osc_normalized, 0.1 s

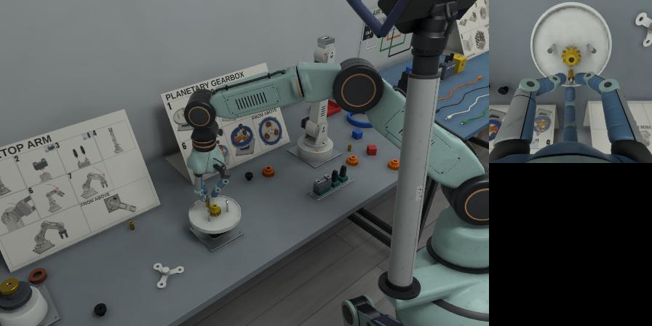R 239 576 899, 0 1 -100, 12 99 1, 16, tips 0 -16 146, 14 8 147, -14 7 146. Base. Camera -595 687 1586, 79 -20 -58, -26 -97 -1

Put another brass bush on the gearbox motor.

[0.017, -0.093, 0.114, 0.000, 0.000, 0.000, 0.68, 0.000, 0.000, 0.000, 0.000, 0.000, 0.000, 0.000, 0.000, 0.000, 0.000, 0.000, 0.000]
